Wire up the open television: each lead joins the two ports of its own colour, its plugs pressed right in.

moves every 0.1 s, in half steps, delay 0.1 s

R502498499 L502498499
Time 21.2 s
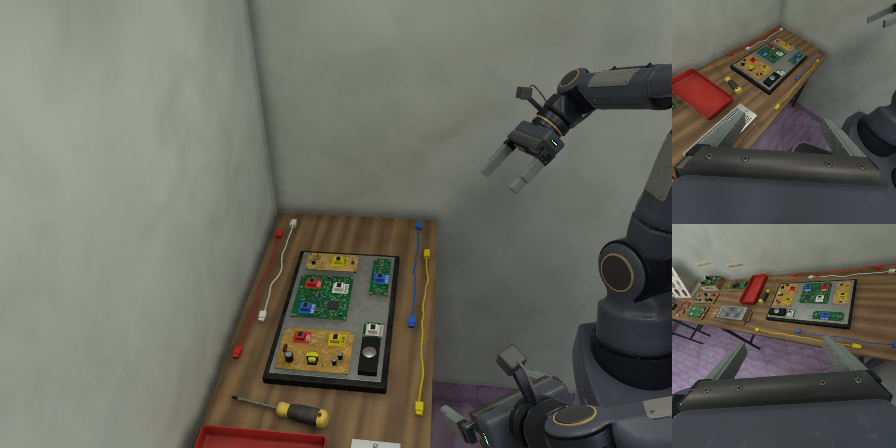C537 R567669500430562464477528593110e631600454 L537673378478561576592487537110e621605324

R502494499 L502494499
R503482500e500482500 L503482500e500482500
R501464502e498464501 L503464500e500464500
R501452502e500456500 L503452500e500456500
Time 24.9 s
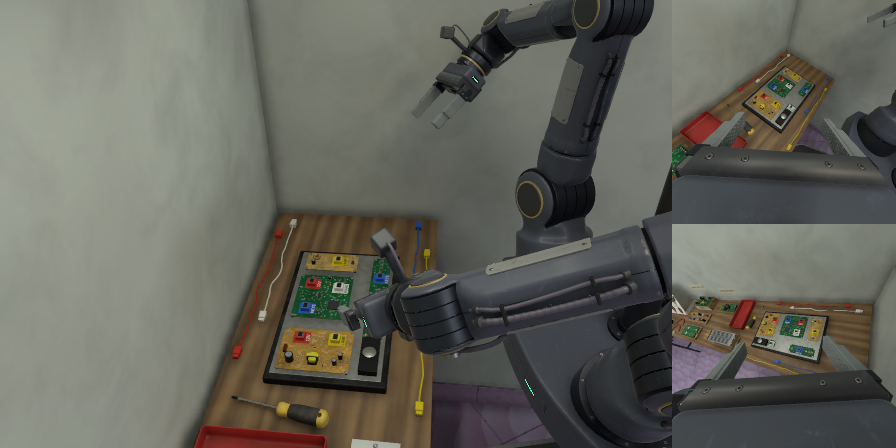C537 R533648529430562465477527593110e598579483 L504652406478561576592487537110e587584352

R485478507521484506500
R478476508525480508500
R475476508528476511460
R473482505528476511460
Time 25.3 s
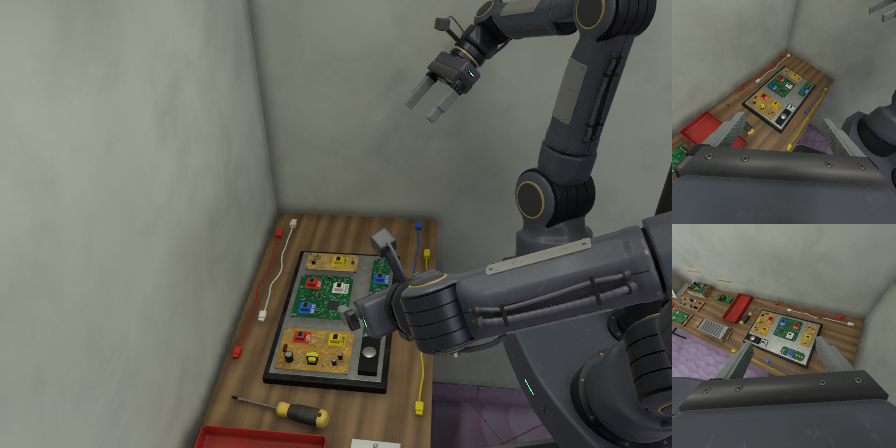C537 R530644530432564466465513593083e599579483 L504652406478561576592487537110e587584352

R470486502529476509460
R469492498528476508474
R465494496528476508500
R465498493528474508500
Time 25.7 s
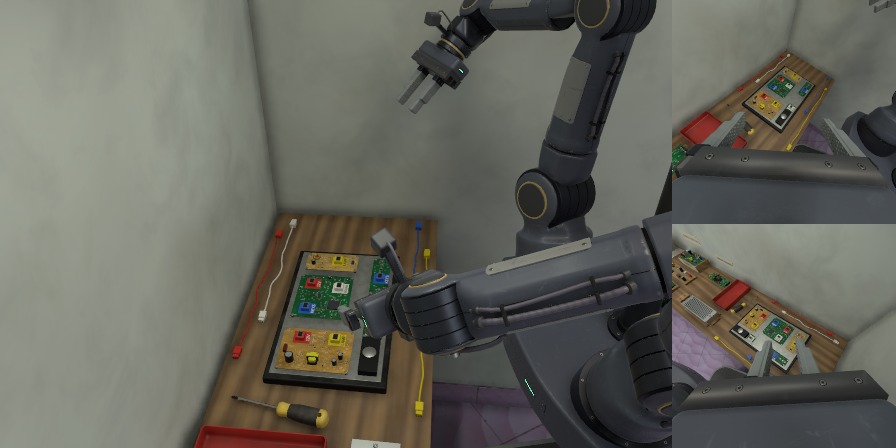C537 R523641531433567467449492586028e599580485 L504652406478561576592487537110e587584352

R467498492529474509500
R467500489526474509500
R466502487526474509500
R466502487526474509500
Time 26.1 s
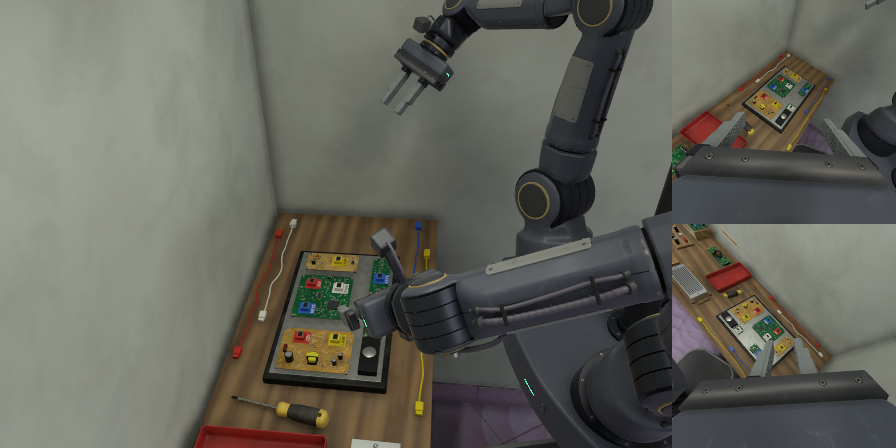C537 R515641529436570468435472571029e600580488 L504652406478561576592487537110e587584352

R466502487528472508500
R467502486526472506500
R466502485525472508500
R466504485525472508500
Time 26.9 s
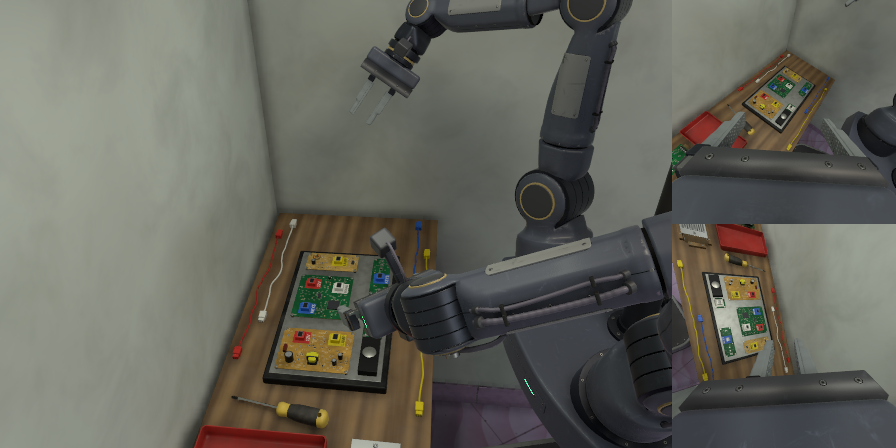C537 R499643524441575470419446523029e596581497 L504652406478561576592487537110e587584352

R464506483525470508500
R466506485522470507500
R466508485522470507500
R464510483522470507500
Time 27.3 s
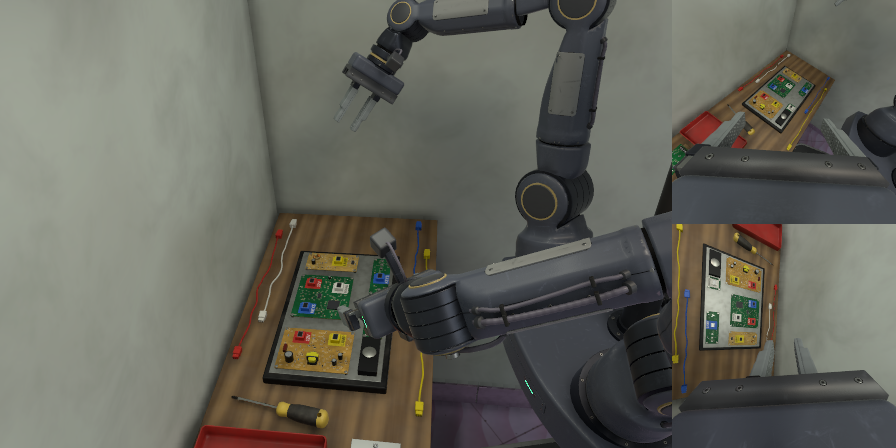C537 R491644520443577471420440495029e593582502 L504652406478561576592487537110e587584352

R466510482521470506500
R466512482522470507500
R467514483522470507500
R467516483521468506500
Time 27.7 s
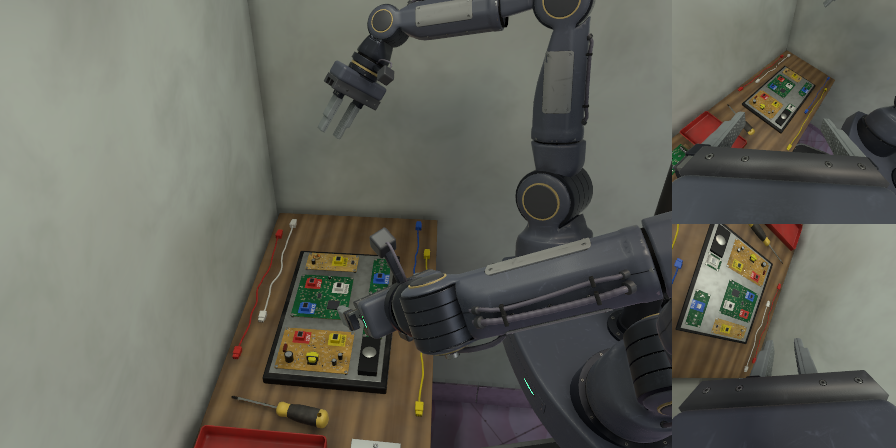C537 R483647517446579471427439468029e587583507 L503652406478561576592487537110e587584352

R467518483521468506500
R467520483521468506500
R469524482521468506500
R470526483519468507500
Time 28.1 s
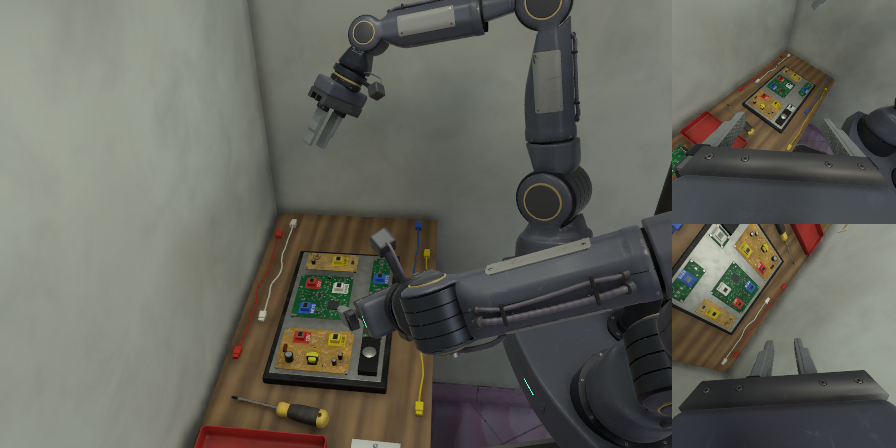C537 R476651514450582472441443443029e580586512 L504652406478561576592487537110e588584352

R472528482519466507500
R472528482518466506500
R473530484518466506500
R474534485518468506500e463522524
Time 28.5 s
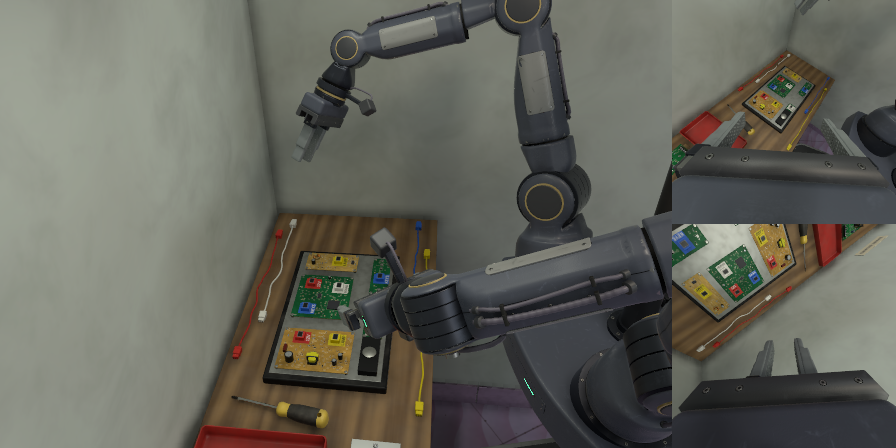C537 R469658510453583471460451423029e572589517 L504652406478561576592487537110e588584352

R476534484518466506500
R477536485515466505500
R477538483515466505500
R477540485515466505500
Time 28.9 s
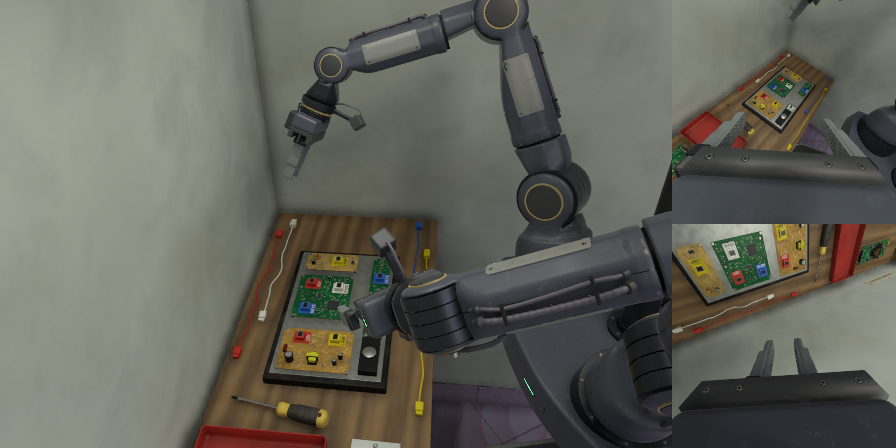C537 R463665507457585470483460410029e564594521 L504652406478561576592487537110e588584352

R480540486515466505500
R483542486514464507500
R483544486514464507500
R484546487512464505500
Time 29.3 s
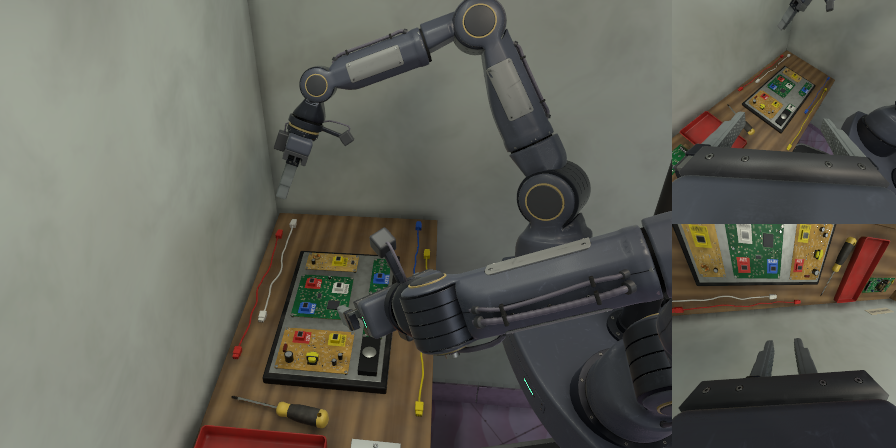C537 R458674504462587469508470405029e555599524 L504652406478561576592487537110e588584352

R485546486512464505500
R487548488511464507500
R487548488511464507500
R488550489510464505500
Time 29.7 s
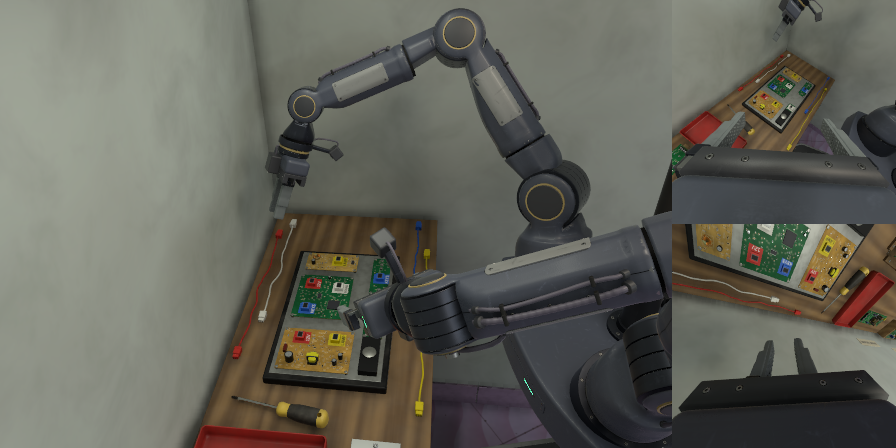C537 R454685501467589467535479409029e548606527 L504652406478561576592487537110e588584352

R488552486510464505500
R490552488508464506500
R488552486508462506500
R488554489507464505500
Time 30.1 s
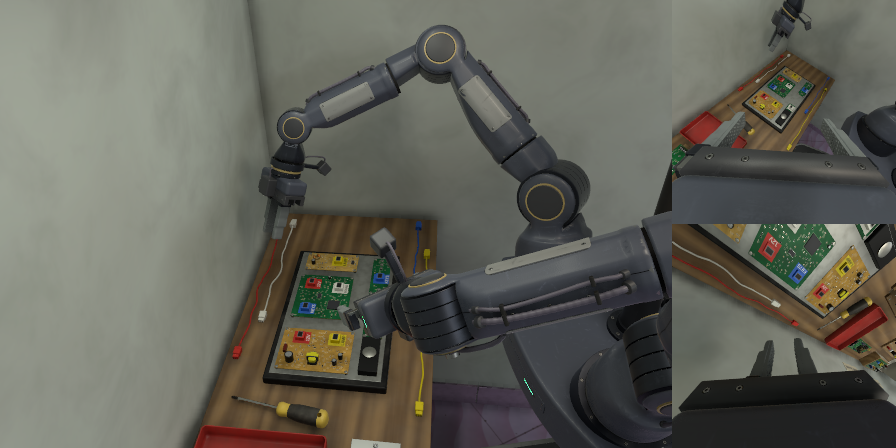C537 R451696499473590465559487420029e540615529 L504652406478561576592487537110e588584352

R488556486505462506500
R488556486504462507500
R488556486502464506500
R488556486502464506500
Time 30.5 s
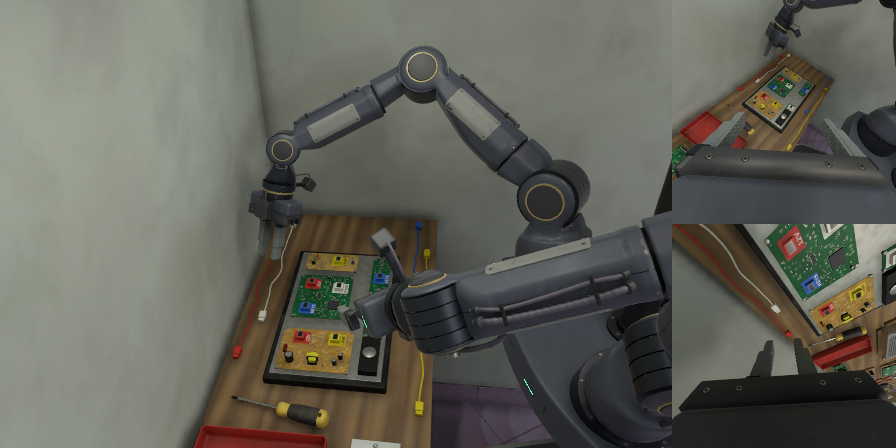C537 R448709496479590462580493440029e532626530 L504652406478561576592487537110e588584352

R488560486502462506500
R488562486502462506500
R485562486500464506500
R488560486498468504500
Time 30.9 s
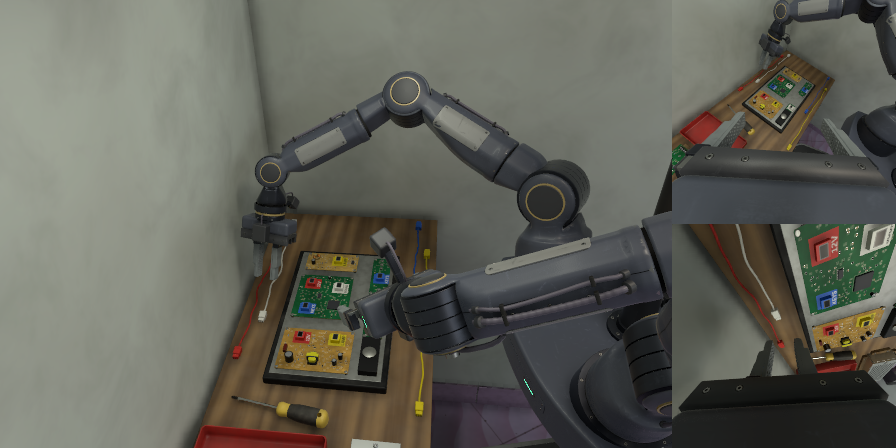C537 R445721494487590459593497463029e525638530 L504652406478561576592487537110e588584352

R491556489498474504500
R494544492498482504500
R496530495500490503500
R500514497
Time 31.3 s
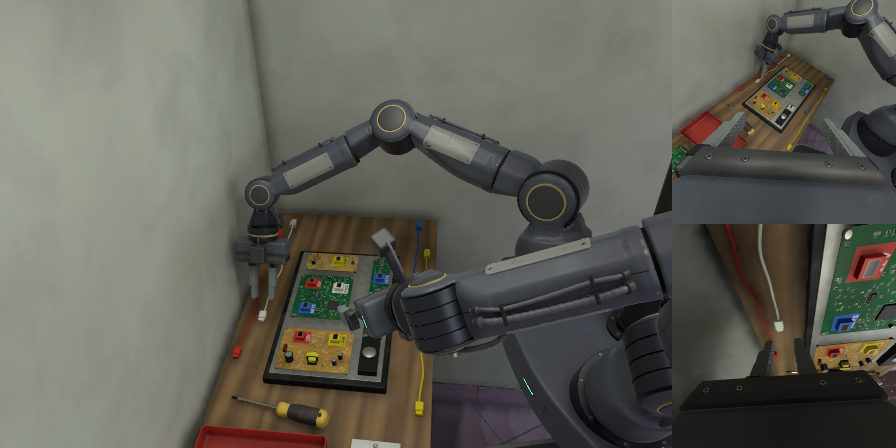C537 R443734491493589455599499483029e519651527 L503652406478561576592487537110e588584352

hold
hold
hold
hold
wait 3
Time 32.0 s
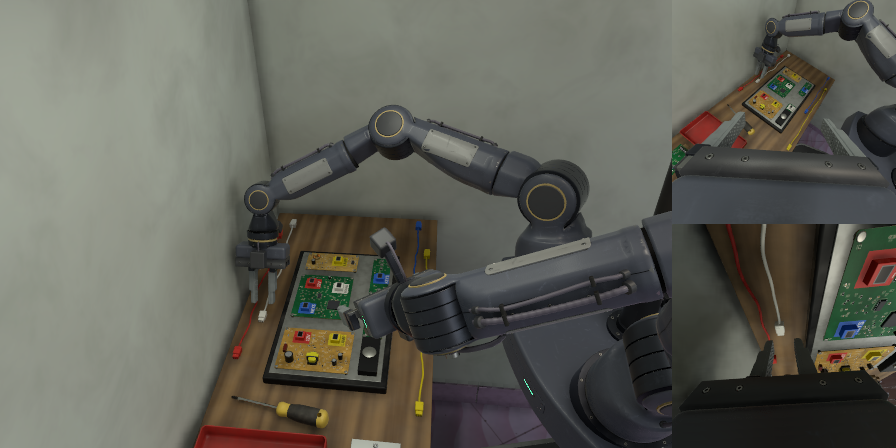C537 R443736491493589455599500484029e519653526 L504652406478561576592487537110e588584352

hold
R502494499
hold
R503496497
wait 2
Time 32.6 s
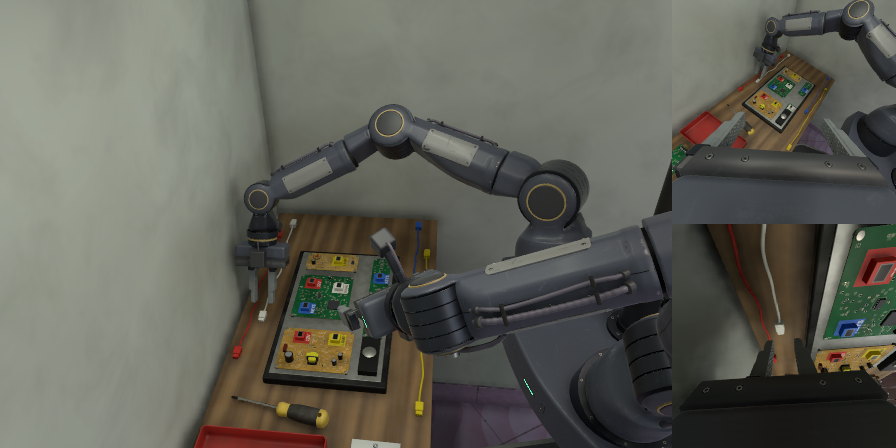C537 R443735491493589455599500484029e519652526 L504652406478561576592487537110e588584352

R500512500
R497526500501502502500
R494540500e495538497
R496542498501502502500e493538495
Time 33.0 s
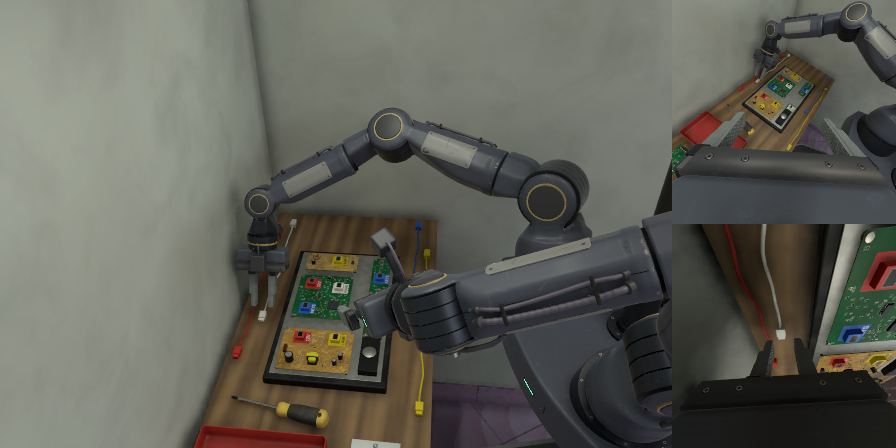C537 R442739491492589456599500484029e518654526 L504652406478561576592487537110e588584352

R499536498500502500500
R500520500
R503508500
hold
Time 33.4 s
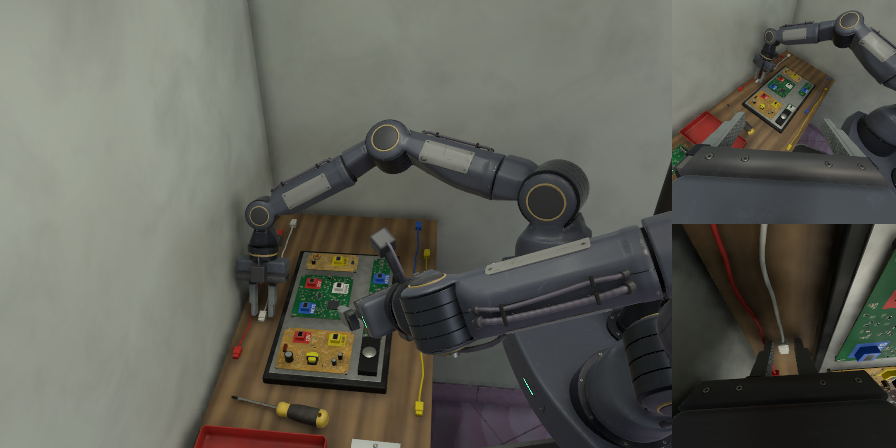C537 R441746491492589456598500483029e517660525 L504653406478561576592487537110e588584352

hold
R502498499500500500471
hold
hold
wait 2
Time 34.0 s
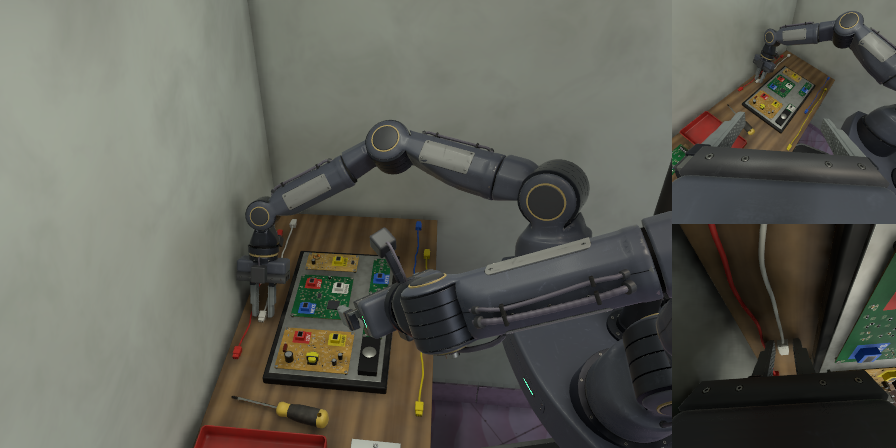C537 R441746491492589456598500483018e517661525 L504652406478561576592487537110e588584352

hold
hold
hold
R504486499501500502500
R508472501501498504500
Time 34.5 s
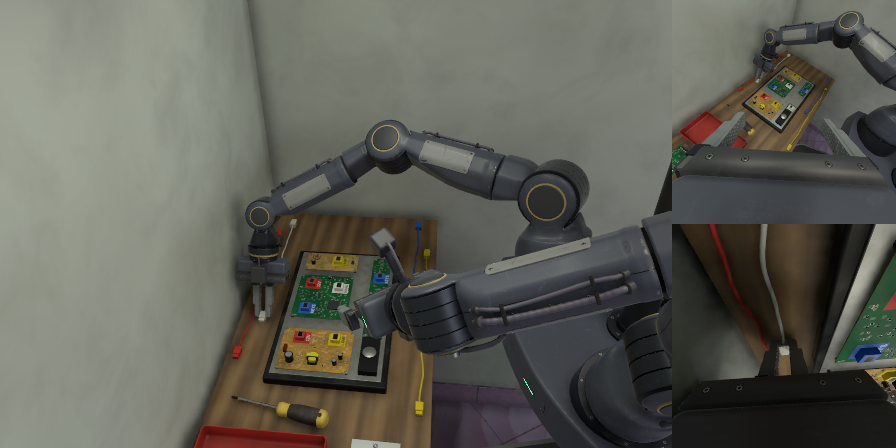C537 R442746491492589456598500483014e517661525 L504652406478561576592487537110e588584352

R515458505501496510500
R522450507501492517500
R529448509502488524500
R535452510503484529500
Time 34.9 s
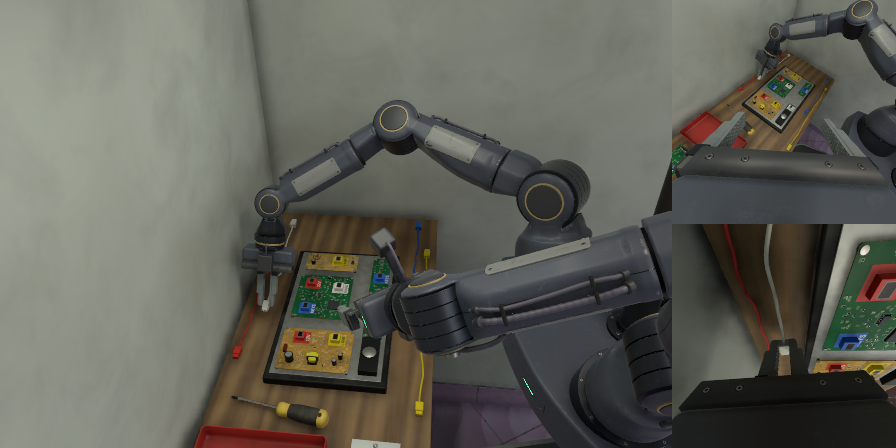C537 R445737492485589457599510487014e521652530 L504652406478561576592487537110e588584352

R538456510506480532500
R538460510509480532500
R538462510512480532500
R538466510512482532500
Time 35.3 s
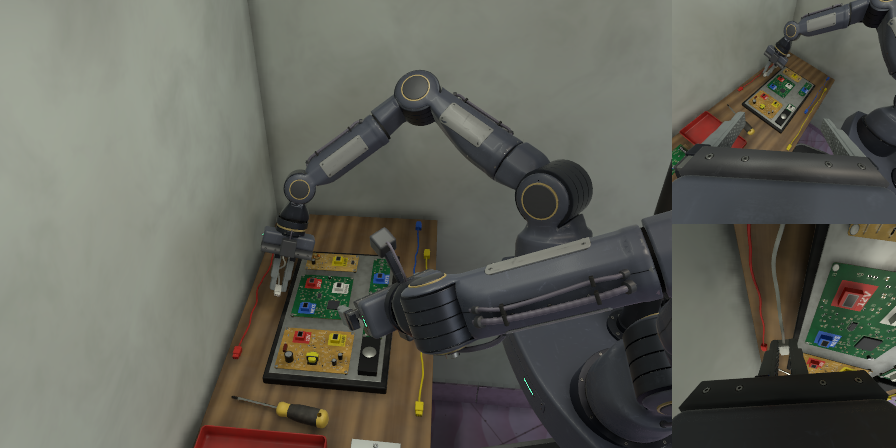C537 R452728494471586458595532501014e533641539 L504652406478561576592487537110e588584352

R538468510513480531500
R538470510515480530500
R539470512518482530500
R538472510519482528500
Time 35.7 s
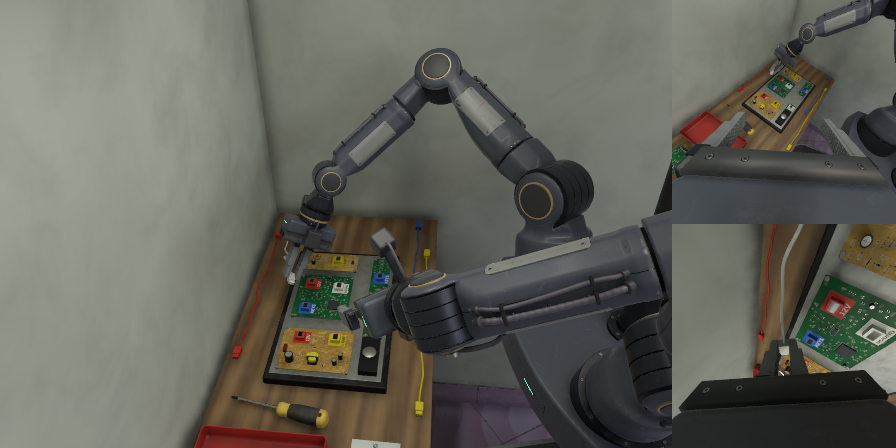C537 R460722497457582463583552519014e544632544 L504652407478561576592487537110e588584352

R538474510521482527500
R538476510522482526500
R538476510525484526500
R535478510525484526500
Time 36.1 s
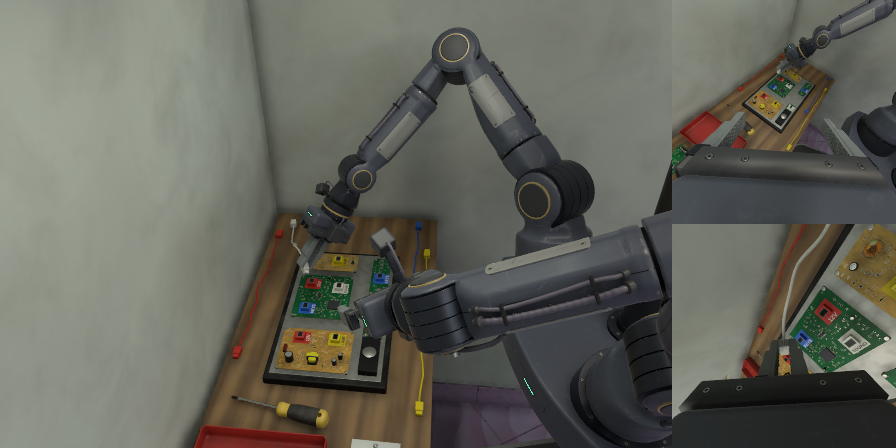C537 R468717499446578469568563538014e552621544 L504652407478561576592487537110e588584352

R535478507525484523500
R535480507527484522500
R535478510529484522500
R533480511529486522500
